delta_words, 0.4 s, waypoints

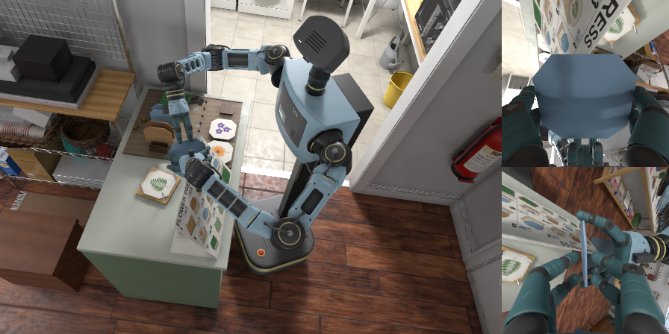R -144 913 721, 23 71 -66, 23 -70 -67, 16, tips 19 -16 131, 19 16 131, -19 16 131, -19 -16 131. L -129 967 678, -25 65 72, -94 0 -33, 112, tips 19 72 128, 19 -74 127, -19 -73 127, -19 72 127. Base. Camera 2142, 8 83 56, 100 -9 0

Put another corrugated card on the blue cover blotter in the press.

R left 43 down 35 away 72 tipaway 10 cw 5 tipleft 1 open 1t500500500i500500500m500501500r500500500 L right 17 down 7 near 35 tipnear 9 ccw 2 tipright 4t500495502i500506503m500509503r500493503 B500500500
